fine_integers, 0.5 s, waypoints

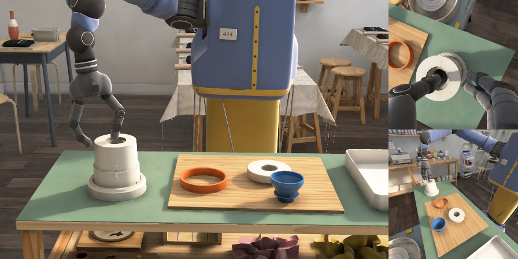R 871 -345 165, 9 18 -98, 44 -89 -12, 53, tips 0 -39 177, 15 37 178, -15 37 178. Camera 2259 97 664, -94 -12 -32, -13 99 1
87092,-34453,16512,-29091,-6571,-1842,5337,0,-3905,17660,1517,3693,17778,-1517,3670,17790

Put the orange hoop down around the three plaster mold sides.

87097,-34290,17808,-29093,-6577,-1868,8039,0,-5592,17659,1517,5478,17783,-1517,5447,17790
